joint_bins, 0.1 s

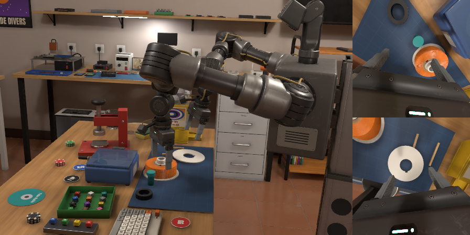R joints 106 20 -110 120 -68 -8 -39, 485 -120 118, 23 7 -97, 73 -67 13, 87. L joints 109 24 -118 110 -65 9 43, 495 182 105, 0 0 -100, 75 -66 0, 110. Torso joints 670. Camera -10 1337 643, 35 -89 -29, -93 -37 3

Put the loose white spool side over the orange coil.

127 126 127 124 129 129 112 192 128 136 127 127 126 129 133 255 128
